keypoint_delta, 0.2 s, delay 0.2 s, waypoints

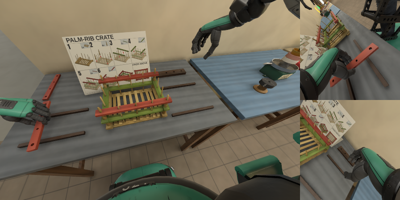R 220 200 419, 0 100 0, -54 0 84, 40, tips 15 19 124, 21 74 125, 4 75 126, -13 75 122, -27 76 110. L -451 400 188, -1 100 2, -98 -1 -19, 20, tips 16 -30 124, 20 -66 125, 4 -64 125, -13 -61 121, -28 -62 109. Base. Head -14 44. Camera 466, 2 78 62, 100 -3 0

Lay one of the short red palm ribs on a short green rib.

R500500500497501504503501496t500500500i500499500m500500500r500500500l500500500 L584438515514500501486500495t500473490i500515495m501508497r500504499l500499500 B500500500 E501497
